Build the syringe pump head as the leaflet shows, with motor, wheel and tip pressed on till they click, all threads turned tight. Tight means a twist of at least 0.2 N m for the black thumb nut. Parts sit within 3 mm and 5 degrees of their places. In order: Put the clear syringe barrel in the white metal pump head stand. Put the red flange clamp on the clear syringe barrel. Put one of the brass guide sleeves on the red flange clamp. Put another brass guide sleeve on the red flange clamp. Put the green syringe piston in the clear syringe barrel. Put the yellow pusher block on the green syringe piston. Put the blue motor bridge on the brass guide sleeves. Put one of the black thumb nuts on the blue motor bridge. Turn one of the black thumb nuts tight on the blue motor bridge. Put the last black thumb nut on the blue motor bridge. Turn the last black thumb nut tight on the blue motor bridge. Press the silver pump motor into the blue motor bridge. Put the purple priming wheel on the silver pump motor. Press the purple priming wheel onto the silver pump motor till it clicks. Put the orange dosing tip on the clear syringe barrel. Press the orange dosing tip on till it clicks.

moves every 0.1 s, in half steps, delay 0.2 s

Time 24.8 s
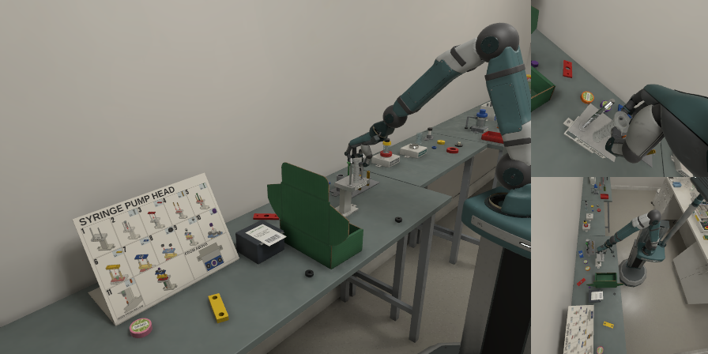C523 R578640590494600502436494577008t518530607i518562608m506545563e646531520

hold
hold
hold
R501522499
R501544499
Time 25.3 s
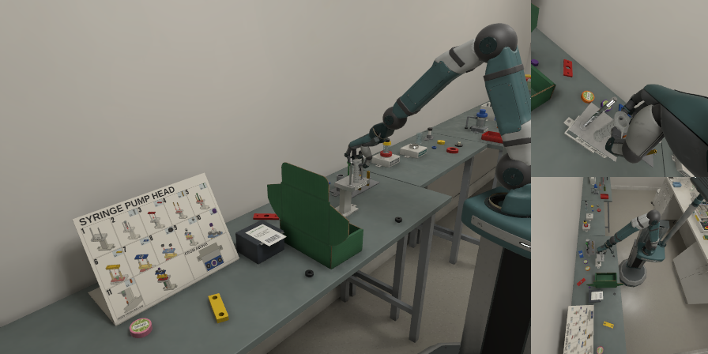C523 R578641590494600502436494577008t518530607i518562608m506545563e646531520

R500558500
R500558500
R500548500
R500534500
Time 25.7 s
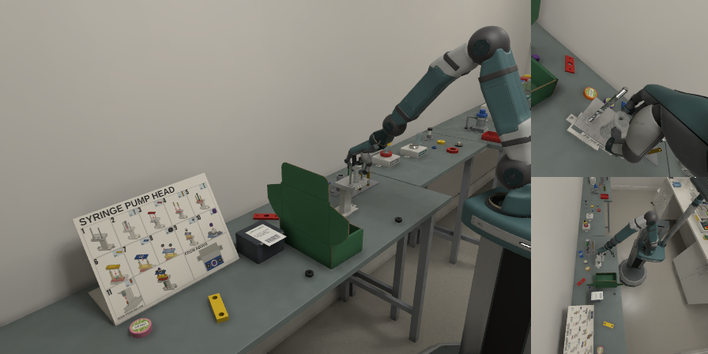C523 R578650590494600502436495577008t518530606i518562608m506545563e641534526

R501516499
R501506499
hold
hold
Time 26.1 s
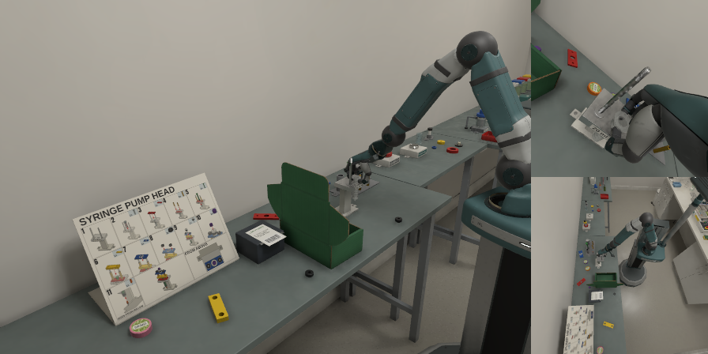C523 R578656590494600502436494577008t518531606i518562608m506545563e639536528

Rt500502499i500495498
Rt500501499i500498499
Rt500499500i500501500
Rt500496501i500503500
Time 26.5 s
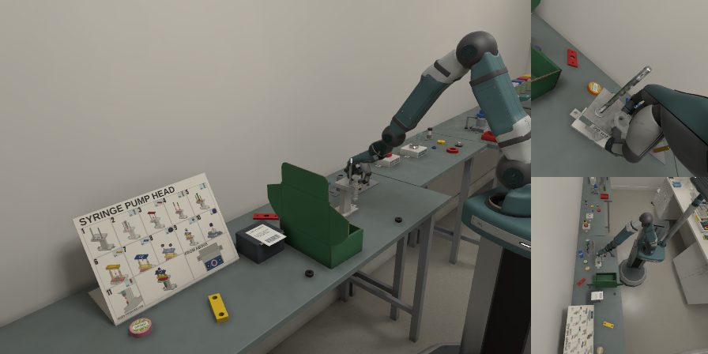C523 R578656590494600502436494577008t518530606i518562608m506545563e639536528

Rt499494501i500505500
Rt497487500i498514499m500499505
Rt498489500i498511500m500498507
Rt499491499m500498508
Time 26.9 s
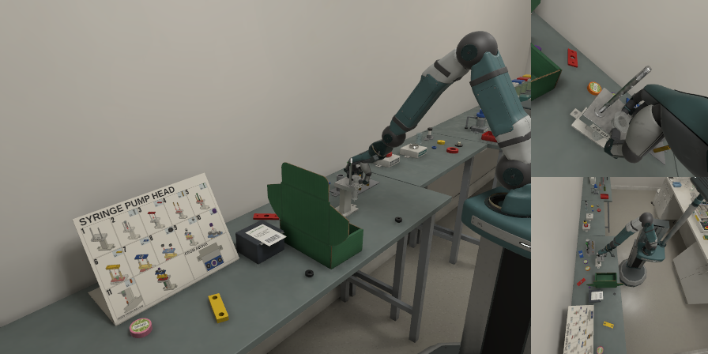C523 R578656590494600502436494577015t517526607i518567608m506545563e639536528

Rt500497499i500501500m500500506
Rt500501500m500501504
R500496500
R500484500
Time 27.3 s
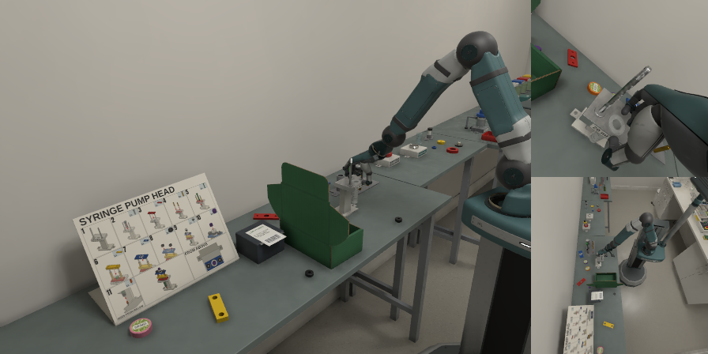C523 R578656590494600502436494577028t516516607i516576608m506543572e639536528

R500472500m500500501
R500478500
hold
hold
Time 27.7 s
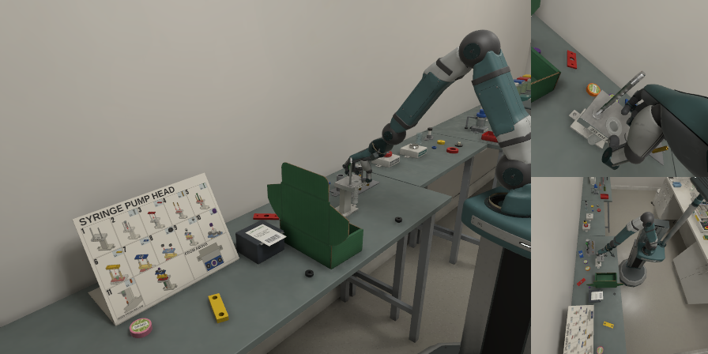C523 R578652590494600502436494577027t516518607i516576608m506544574e641535526

hold
R493472496503500506500t500496503i499505504
R488444490505502511500t500495504
R484418483507506519500
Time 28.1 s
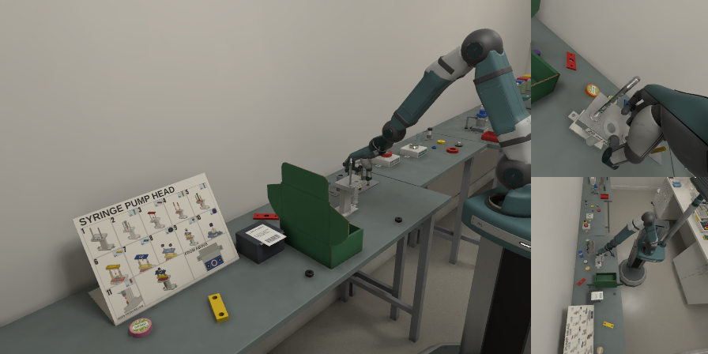C523 R578652590494600502436494577027t516517607i516576608m506544574e642534525

R482408478505508523500
R474418475505506526500
R464442471505504528500
R447470476502504528500
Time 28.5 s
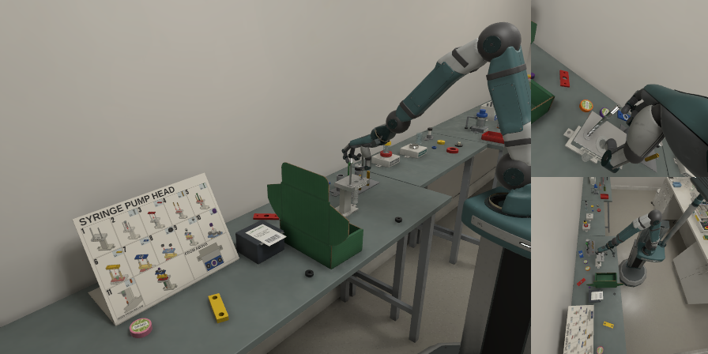C523 R574634587480598507441482579035t516513611i515581612m506544574e650529514

R431496480498502527500
R417520490495500524500
R407538500492500521500
R404550506490502518500
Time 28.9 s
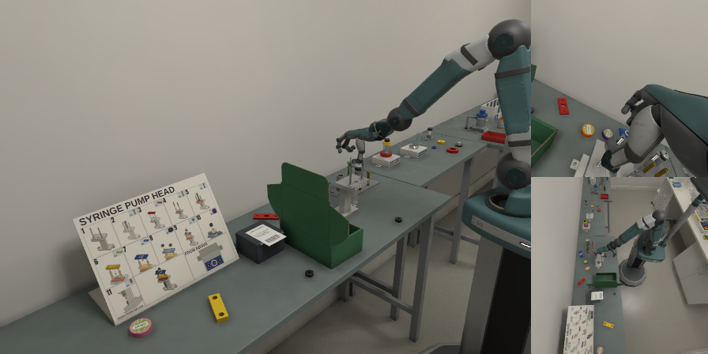C523 R562629582462592508448471580035t516512611i515581612m506544574e646530516

R406556511488502514500
R410562516486504511500
R415566520486504508500
R419570524484506507500
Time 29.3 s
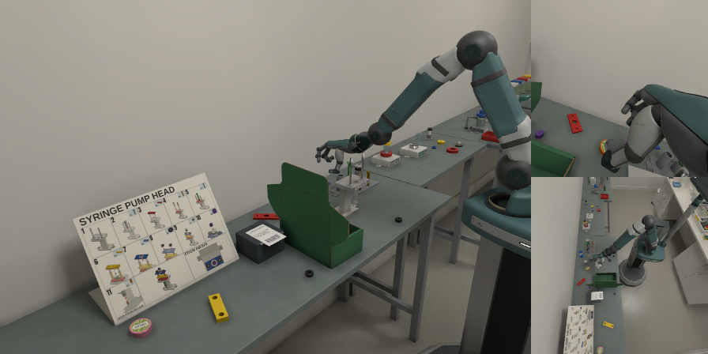C523 R542639583452588502452472583035t516512611i515581612m506544574e629539526

R421570525484506504500
R424574527484506504500
R427576530483508502500
R430578533483508502500
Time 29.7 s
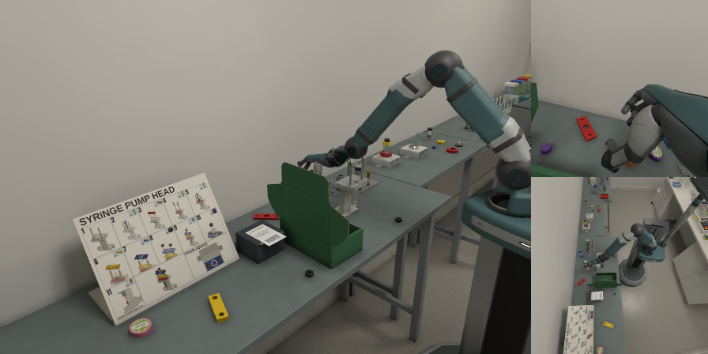C523 R525654587449586493456481588035t516512611i515581612m506544574e614553534

R431576535484508501500
R435576533483508499500
R440572532484508498500
R450560528487508498500
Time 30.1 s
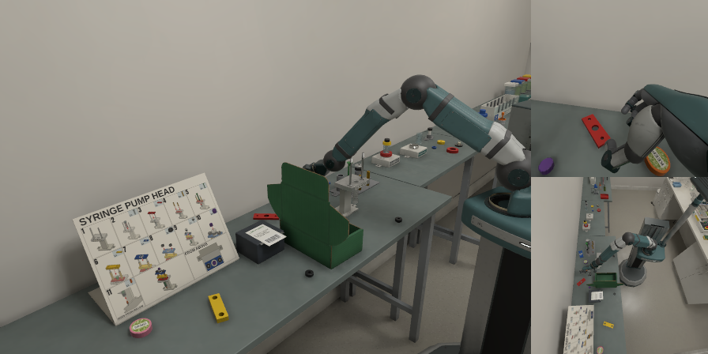C523 R509669593448584486461491592035t516512611i515581612m506544574e603571541

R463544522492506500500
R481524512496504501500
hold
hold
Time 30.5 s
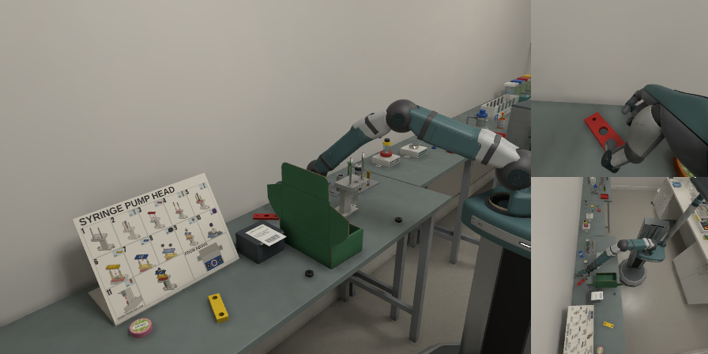C523 R499681598448583481465500594035t516512611i515581612m506544574e598585543

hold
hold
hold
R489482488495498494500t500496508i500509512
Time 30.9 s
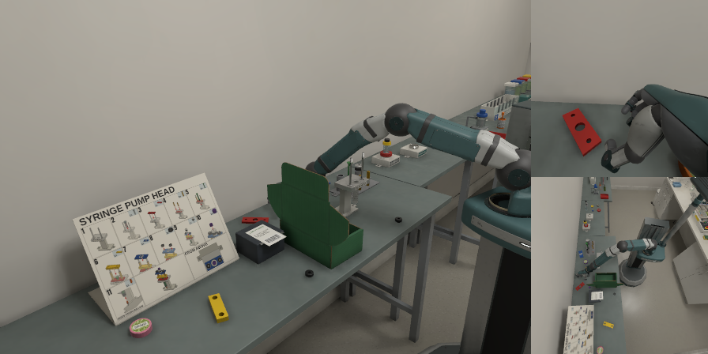C523 R499681598447583481466500594035t516512611i515581612m506544574e598585544

R478464474490496487500t500490513i500509513
R465450456488492481500t500490511
R459452445485492478500i500503503
R456468445484492477500
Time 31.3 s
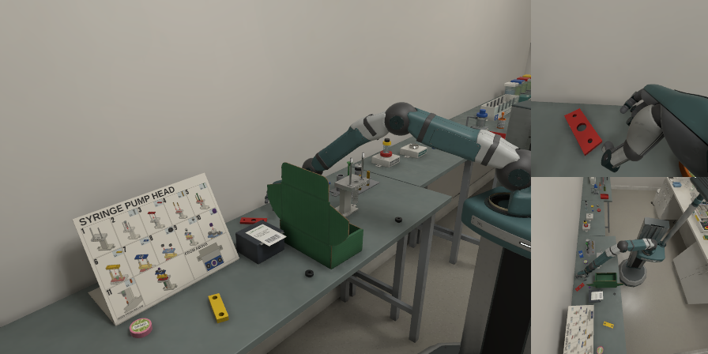C523 R497677594453585476464506593047t516505621i515590624m506544574e597583541

R459488448485492478500t500499501
R467504459488494481500
R477510470492496486500
R488508484495498491500
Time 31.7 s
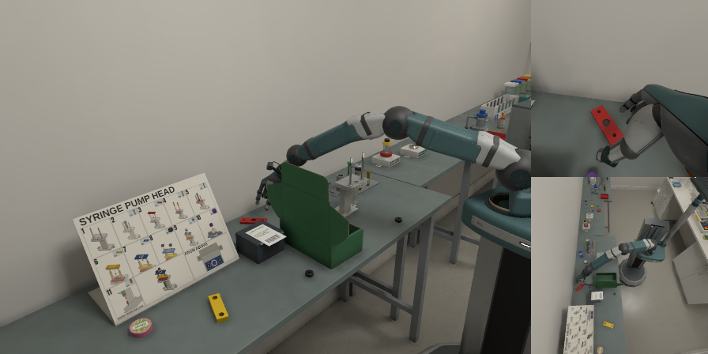C523 R489671583468588465461521590052t516501624i515593625m506544574e592590537

hold
hold
hold
R499518499
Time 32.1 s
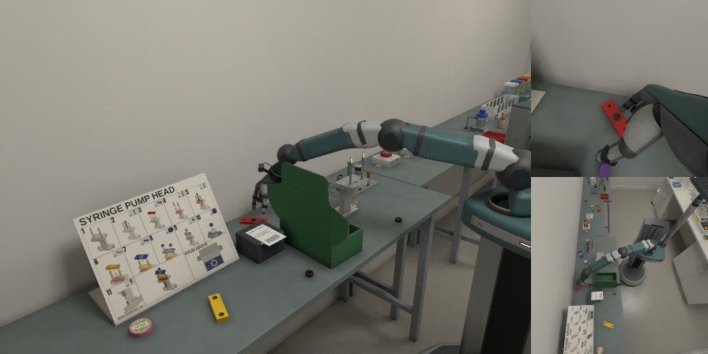C523 R487673580474589462461527588052t515501625i515593625m506544574e591595537

R497534497
R496546496
R496544498
R497538500
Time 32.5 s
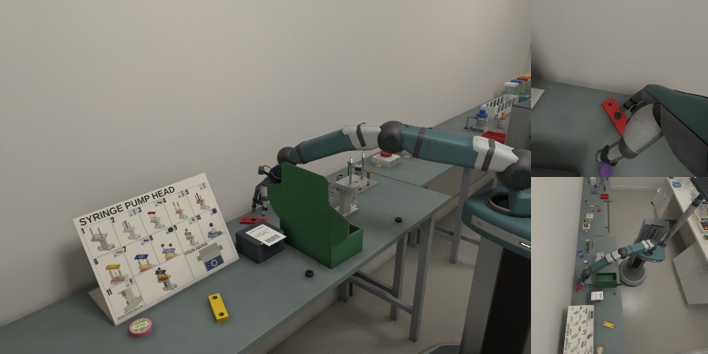C523 R487677580474589462461527588052t515501625i515593625m506544574e590599537

R501528501
R511516503
R524506508500502500500
R535498514500504500500
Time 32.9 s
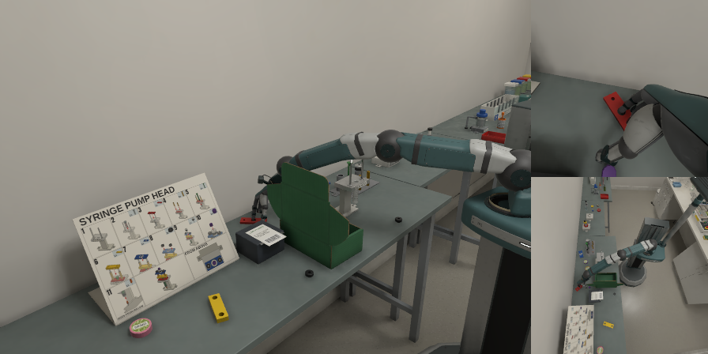C523 R486684580474589462461527588052t515501625i515593625m506544574e590603537

R543498517500506500500
R548500518500506500500
R545500518500506500500
R538500514500504500500
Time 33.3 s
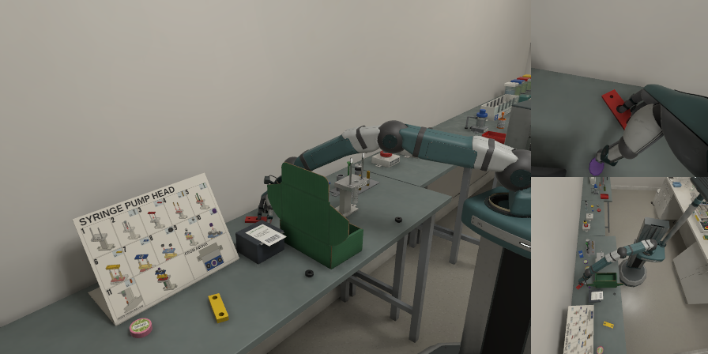C523 R494685582472589463464526589052t515501625i515593625m506544574e593593539

R529498511500504500500
R517492509
R506484503
R500476500
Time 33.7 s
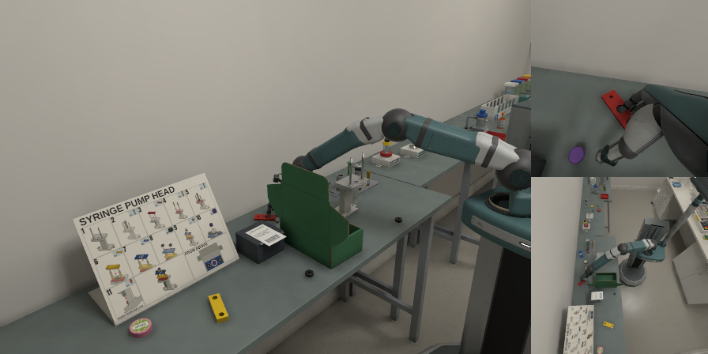C523 R501684585471588464467526591052t515501625i515593625m506544574e595587540

R500470500
R500478500
hold
hold
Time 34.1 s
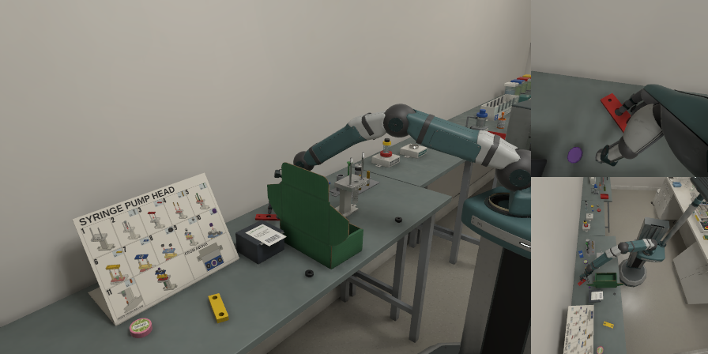C523 R501679586471588464467526591052t515501625i515593625m506544574e596584540

hold
R501492507504500507500t500503499i500496497
R502484517508502514500t500507495i500489487
R505484526514504520500t500510487i500494492
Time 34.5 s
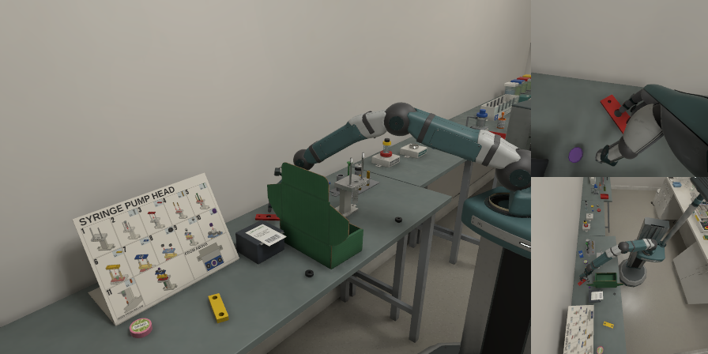C523 R501679586469588465467525591051t515502625i515591625m506544574e596583540

R506492530515504525500t499504493i500497492
R505506531515504525500t499502494i500499496
R505520531516504523500t500501499i501498499
R503526527512504519500t501505498i501496500m500500498
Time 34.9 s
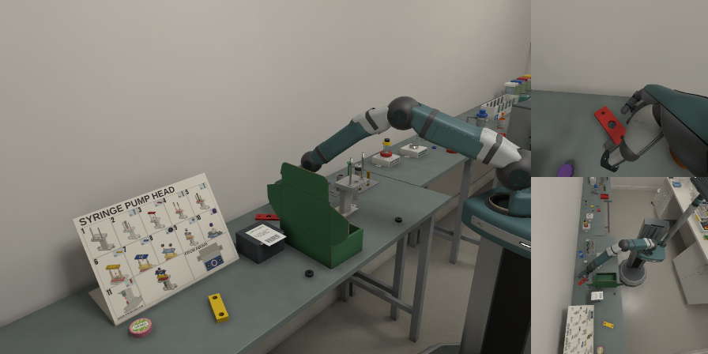C523 R501677592455585474466510594038t515510615i515582614m506544574e598580541

R502524520508504514500t500501500i500499500m500500499
R502514511505502509500t500503500i500497499
Rt500505499i500495498m500500497
Rt500506499i500494499
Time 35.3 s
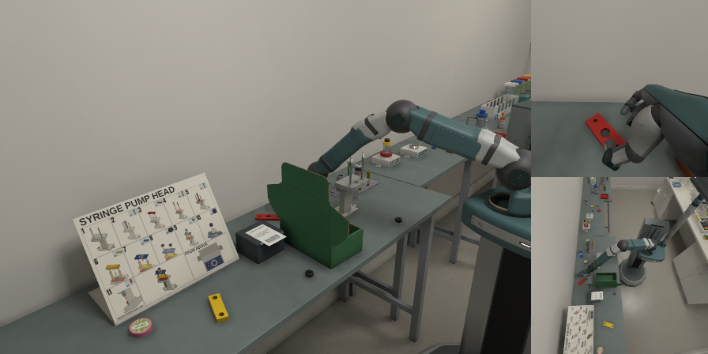C523 R501681597445581481468500595034t515513614i515580613m506544573e598583543

Ri500496499m500500497
R497502500t500496498i500506500m500500503
R492512497m500500504
R483524494500498500500t500495498
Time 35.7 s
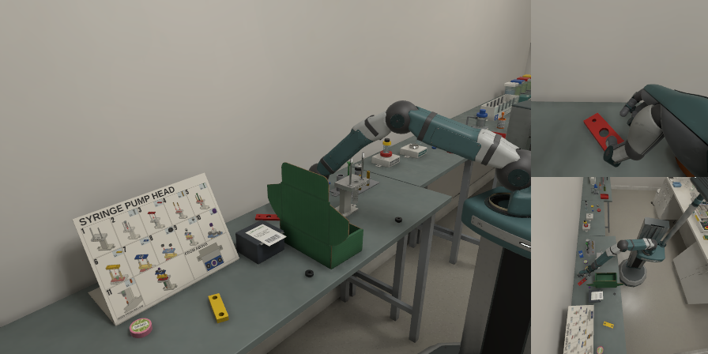C523 R501681597445581481468500595027t515517613i516576612m506544571e598584543

R479532492
R478536491500496500500
R479532492
R483524494
